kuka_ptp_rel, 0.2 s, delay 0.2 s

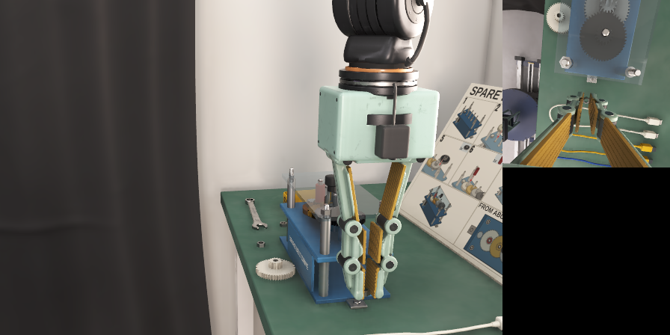R joints 56 45 110 0 26 -55, 438 -600 64, -1 1 -100, -1 -100 -1, 12. Torso joints 202. Base. Camera -143 -348 370, 95 -17 -25, -18 -98 0

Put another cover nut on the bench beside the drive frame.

PTP_REL {A1 -0.04, A2 0.80, A3 -0.13, A4 0.00, A5 -0.63, A6 0.04}
GRIP(0.3)
